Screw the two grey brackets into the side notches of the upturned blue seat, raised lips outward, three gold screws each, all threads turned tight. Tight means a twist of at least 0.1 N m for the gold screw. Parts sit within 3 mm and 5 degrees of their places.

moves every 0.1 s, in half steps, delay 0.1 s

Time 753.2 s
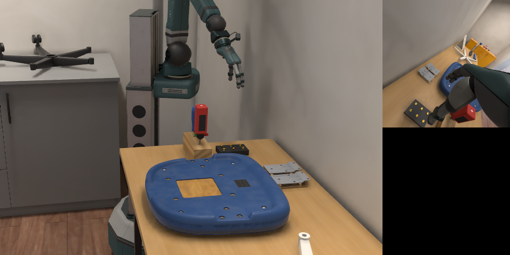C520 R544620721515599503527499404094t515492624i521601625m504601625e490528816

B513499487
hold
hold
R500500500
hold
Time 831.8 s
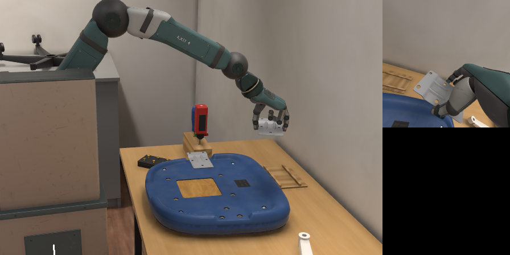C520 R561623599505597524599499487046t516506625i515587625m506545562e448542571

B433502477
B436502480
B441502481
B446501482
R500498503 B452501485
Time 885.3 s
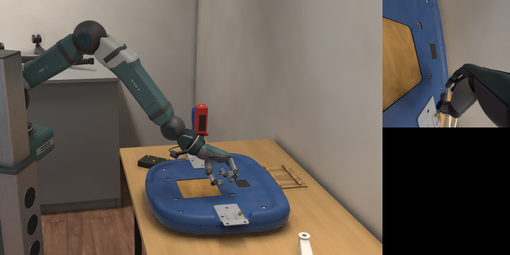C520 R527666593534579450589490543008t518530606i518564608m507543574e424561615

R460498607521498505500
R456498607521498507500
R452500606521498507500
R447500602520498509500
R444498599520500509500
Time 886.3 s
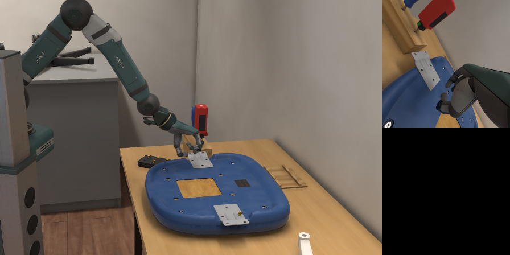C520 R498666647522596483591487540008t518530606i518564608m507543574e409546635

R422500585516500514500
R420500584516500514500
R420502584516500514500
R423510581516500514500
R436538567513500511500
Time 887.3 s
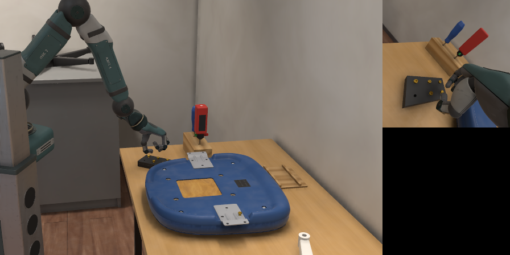C520 R469681677505600502592495539008t518530606i518564608m507543574e410549648

hold
hold
hold
R496516511500498500500
R493530521500496500500
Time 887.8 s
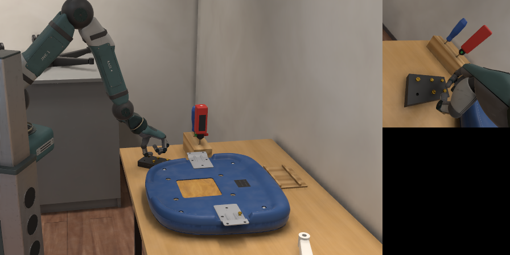C520 R469681677505600502592494539008t518530606i518564608m507543574e410550649

R493532519500496500500
R497522509
R497518503
R499516504
R499516502
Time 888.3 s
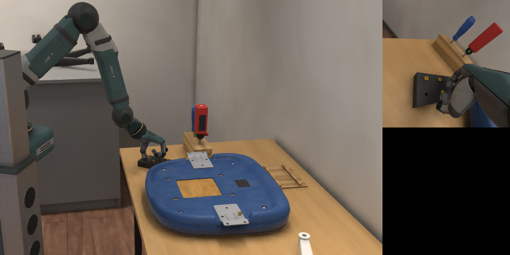C520 R468688680505600502591494541008t518530606i518564608m507543574e414554652

R500512500
R500508500
R500504500500500500500
Rt500504501i501495500
hold
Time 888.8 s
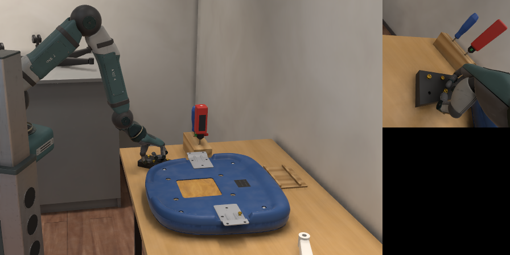C520 R468690680505600502591494541008t518531606i518563608m507543574e415555652

Ri500495500
Rt500502500i500495500
Rt500502500i500495500
Rt500498500i500499499
Rm500500499
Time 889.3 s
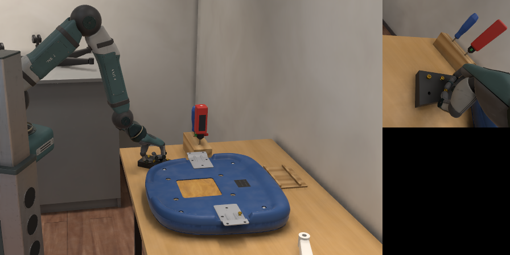C520 R468690680505600503591494541001t518534606i518557608m507543574e415555652

R498500499m500500498
R498494499t500501500i500498500m500500497
R500486500
R500480500
R500474500i500498499
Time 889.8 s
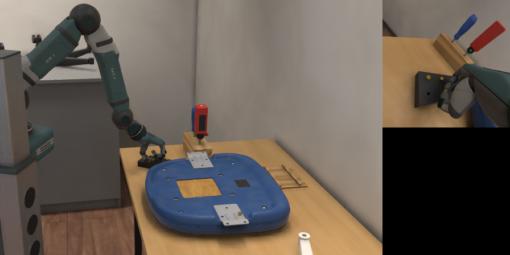C520 R468688680505600502591494541001t518534606i518556608m507543571e413554652

R500472500
R500480500m500500499
hold
hold
hold
R503456499
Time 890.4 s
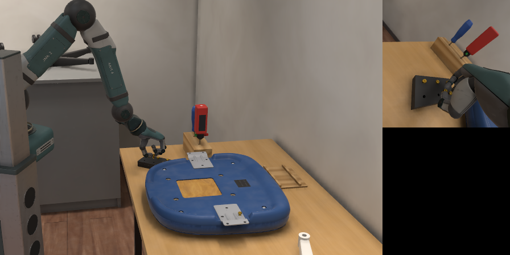C520 R467684680505600502591494541001t518534606i518556608m507543570e411551650

R509416493500502500500
R526408469500508500500
R546434446500516500500
R566466432500520500500
R574488422500522500500
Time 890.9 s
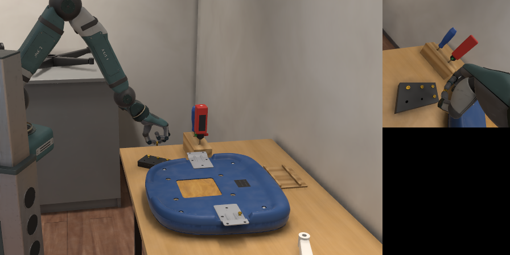C520 R474667673505600502594494534001t518534606i518556608m507543570e402542642

R576498416500522500500
R577500415500522500500
R574500411500520500500
R570500408498520499500
R565500406498520499500
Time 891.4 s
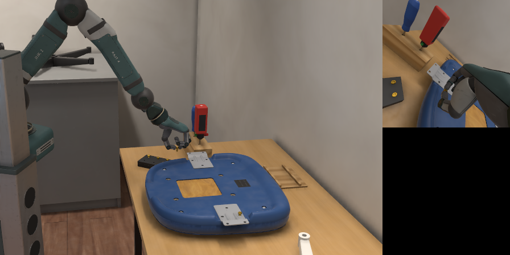C520 R493667653505600501599495516001t518534606i518556608m507543570e410546634

R561500405501520498500
R558500402501520498500
R555500398498518499500
R549500396498518499500
R543500396500518500500
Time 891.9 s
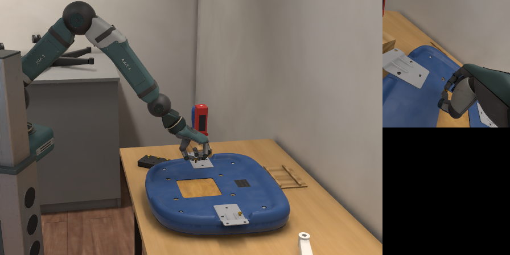C520 R507667631505600500600495500001t518534606i519556608m507543570e416551627

R539500395501520498500
R536498392499518497500
R532500390498518499500
R532500390500518500500
R532500390500518500500
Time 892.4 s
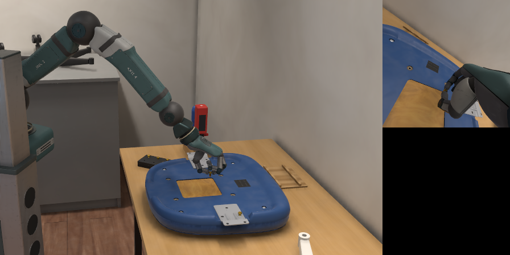C520 R517667605505600499599495484001t518534606i518556608m507543570e421556616

R531500392498516499500
R530506396498514499500
R526516407498514499500
R516534438
R506542470499504497500
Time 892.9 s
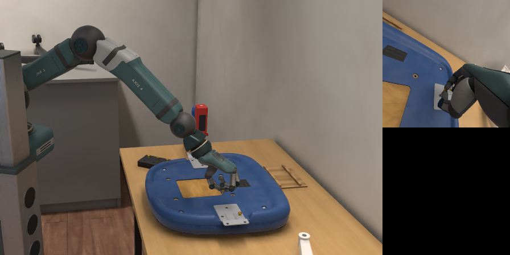C520 R526669577505600499595495469001t518534606i518556608m507543570e427567604

R501532490
hold
R498500499500500500500
hold
R500500500
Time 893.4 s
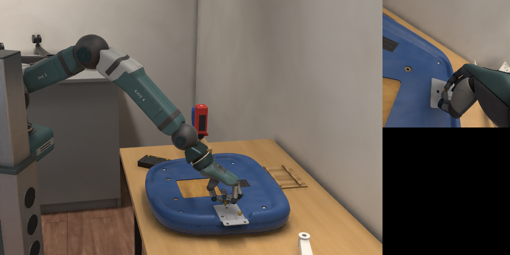C520 R526674575505600498595494468001t518534606i519556608m507543570e428570603

hold
R505504504
R507508509500498500500
R507510509
R504510506
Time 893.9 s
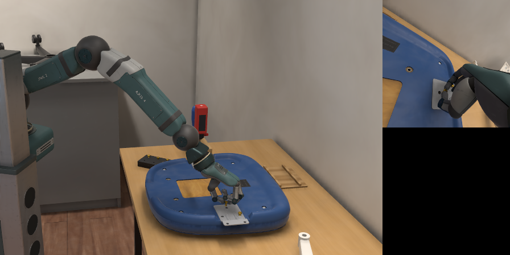C520 R527675576505600498595494469001t518534606i519556608m507543570e429571604

R503510503
R501508503
hold
hold
hold
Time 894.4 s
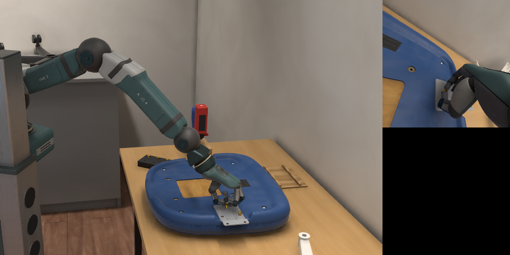C520 R528677576505600498595494469001t518534606i519556608m507543570e430572604

R500504500
R498506499
R497506501
R497504501
hold
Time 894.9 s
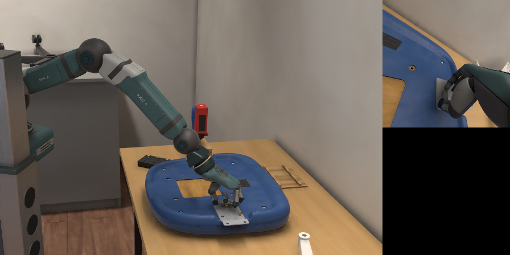C520 R527678576506600498595494469001t518534606i518556608m507543570e430573604

hold
R500500500
hold
hold
Ri500499499
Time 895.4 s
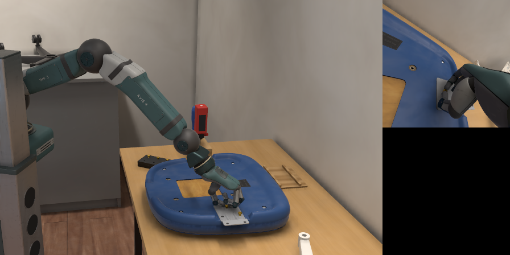C520 R527679576505600498595494469001t518534606i518557608m507543570e430573604

Ri500499500
Rt500498500i500502500
Rt500496502i500503500
Rt500496501
Rt500500499i499504500
Rt500501499m500500502
R500498500m500500503
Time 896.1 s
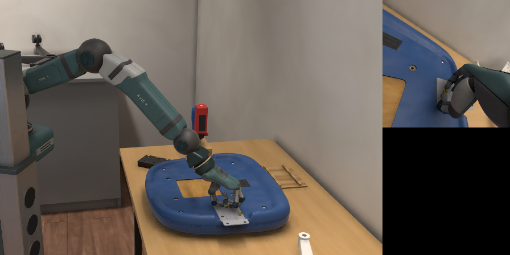C520 R527678576505600498595494469006t518532606i518561608m507543571e430573604

R500496500t500499500i500502499
R500492500m499500502
R499482497i500501500
R497472490
R496472488500502500500
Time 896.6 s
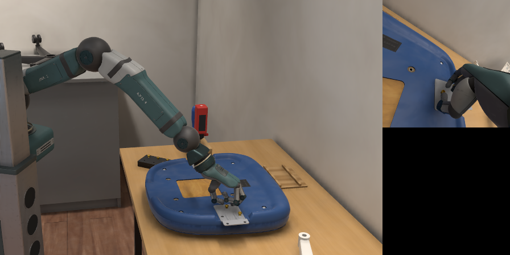C520 R527676576505600498595494469008t518531606i518563608m506543574e429572604

R496484492
R498496499
hold
hold
hold
R495470521500496500500
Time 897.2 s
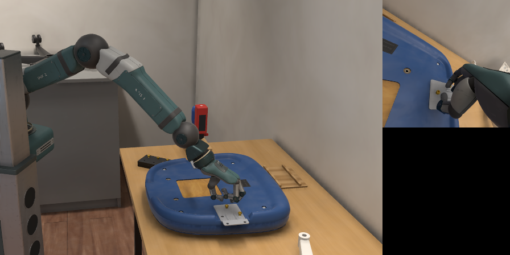C520 R527673575505600498595494468008t518531606i518564608m506543574e428570604

R487446549500492500500
R477454577500488500500
R471484594500486500500
R472500605500484500500
R471500606500484500500
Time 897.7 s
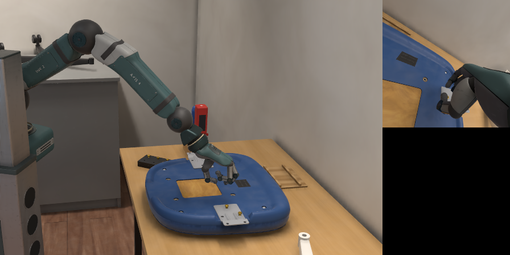C520 R521666594506600498597494478008t518531606i518564608m506543574e422559612

R469498606502484501500
R469500606502484501500
R467500607500482500500
R463500606500482500500
R457500604499482502500
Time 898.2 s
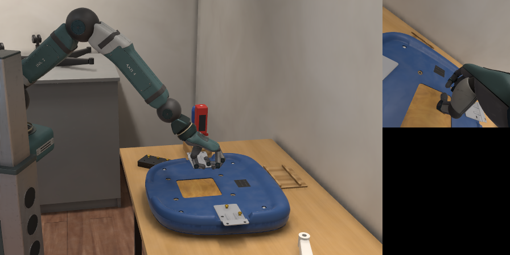C520 R513665620507600499600493494008t518531606i518564608m506543574e418553623

R453500602501482503500
R450500601500482500500
R446500600500480500500
R441500596500480500500
R438500593501482503500
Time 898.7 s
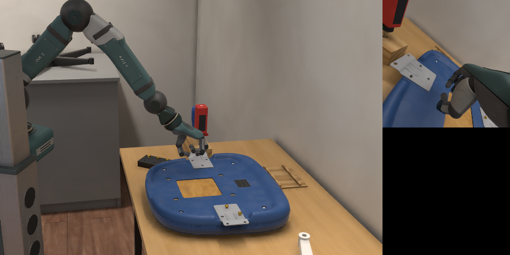C520 R499666644506600500599494511008t518531606i518564608m506543574e412547632

R434500591502482501500
R432502591500480500500
R433506589500478500500
R434516585499480502500
R448540569501484503500
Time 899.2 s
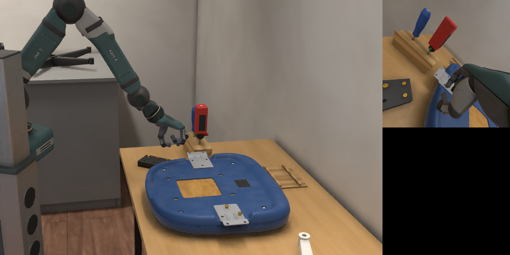C520 R483667666506600501596494528008t518531606i518564608m506543574e405544640

R464564549502488501500
R482570528
R492558512
R497534503
R500512500500500500500
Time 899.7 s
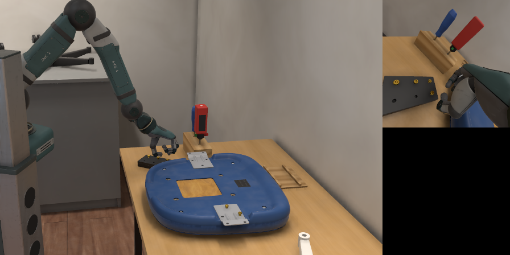C520 R478681673505600502594494533008t518531606i518564608m506543574e412550645

R502500501
hold
hold
hold
R497516509500498500500
R493530519500496500500
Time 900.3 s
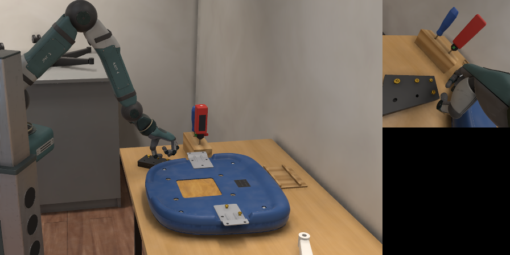C520 R478682673505600502594494533008t518531606i518564608m506543574e413552646

R493532519500496500500
R496522511
R496516505500498500500
R499516502
R499516502
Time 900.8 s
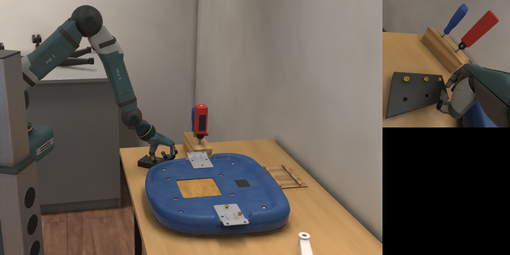C520 R477688676505600502593494536008t518531606i518564608m506543574e417556649

R500514500
R500508500
hold
Rt500505501i500495500
hold
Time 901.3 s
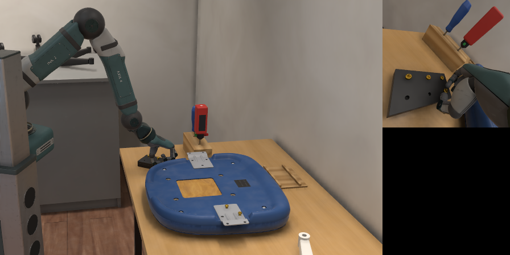C520 R477690676505600502593494536006t518532606i518563608m506543574e418557649

Ri501495500
Rt500502500i501495500
Rt500498500i500497500
Rt500497499i500499499
Rm500500498
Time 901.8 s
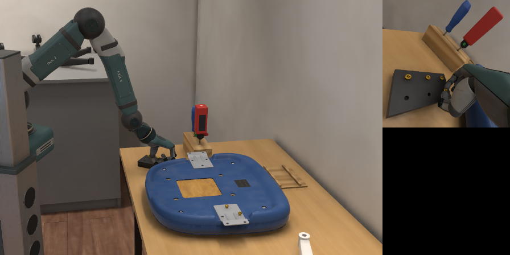C520 R477690676505600502593494536001t517534606i518558608m506543574e418557649

R498498499t500501500i500498499
R498494499m500500498
R500486500m500500498
R500480500
R500474500
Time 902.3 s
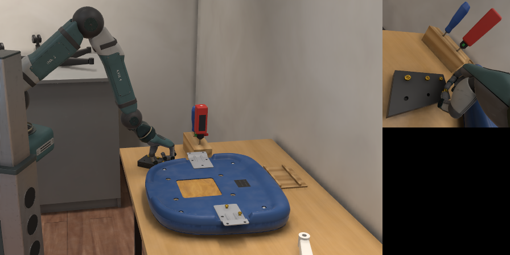C520 R477688676505600502593494536001t517534606i518557608m506543571e416555649

R500472500
R500480500
R500492500
hold
hold
R503456497
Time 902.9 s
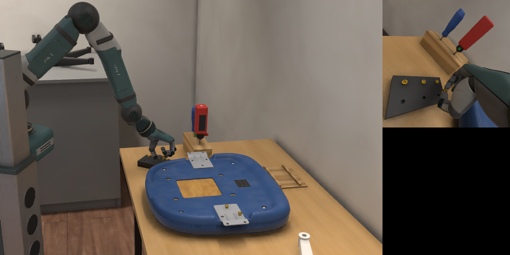C520 R477684676505600502593494536001t517534607i518557608m506543570e414553648

R508414490500502500500
R523408466500510500500
R540436440499516502500
R558466421499520502500
R563486412499522502500
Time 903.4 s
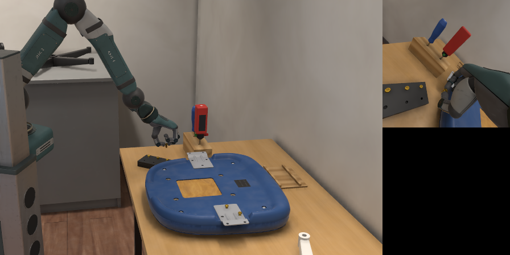C520 R482667668505600502596495528001t517534607i518557608m506543570e406544640

R565498406499522502500
R565502404499522502500
R562502401499520502500
R559500400500520500500
R555500396500520500500
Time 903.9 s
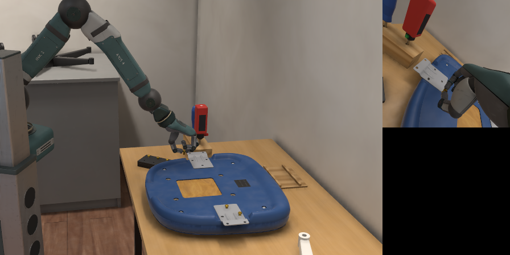C520 R498667645503600501599497510001t517534607i518557608m506543570e413548631

R552500395500520500500
R546498393499520502500
R540500391499520502500
R537500390500518500500
R533500389498518499500
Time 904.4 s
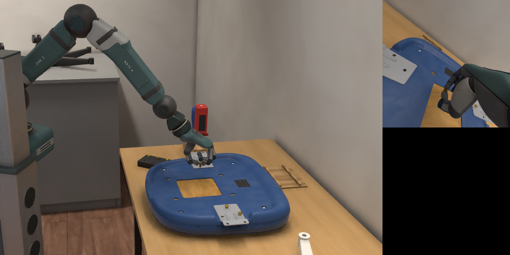C520 R511667618502600500600498491001t517534607i518557608m506543570e418553621

R526498388500518500500
R523498387500520500500
R519500386499518502500
R519500386499518502500
R519500386500518500500
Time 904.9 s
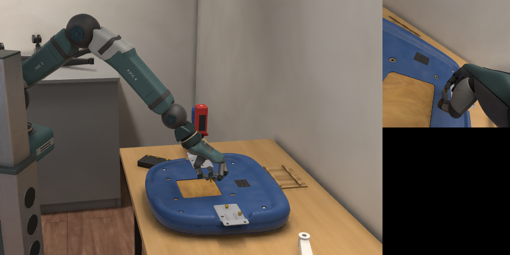C520 R517667590500600500597500475001t517534607i518557608m506543570e422559609

R518500388500518500500
R517508391500516500500
R515518403499514502500
R508534435
R503542467498504499500
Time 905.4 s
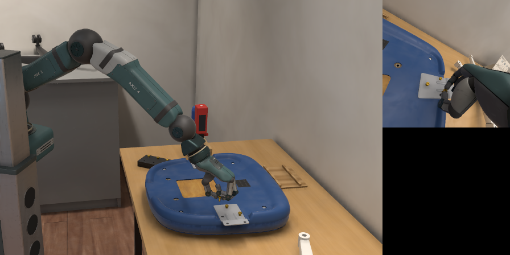C520 R521668566499600501593501463001t517534607i518557608m506543570e425567600

R500532489
hold
hold
hold
R503504503
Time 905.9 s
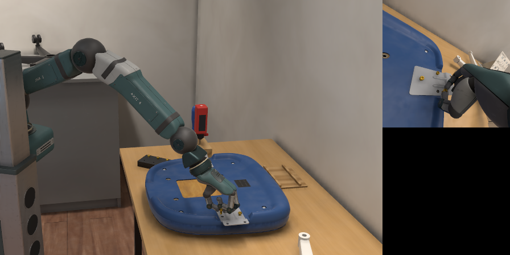C520 R522674562500600500592500461001t517534607i518557608m506543570e427572598

R506510506500498500500
R507512509
R504512508
R502510505
R501508503
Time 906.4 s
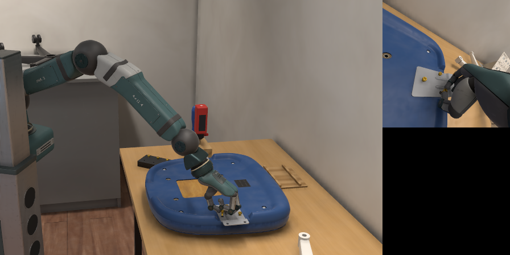C520 R523677563500600500592500462001t517534607i518557608m506543570e428574598

R500504500
R500502500
hold
hold
hold
R500500500
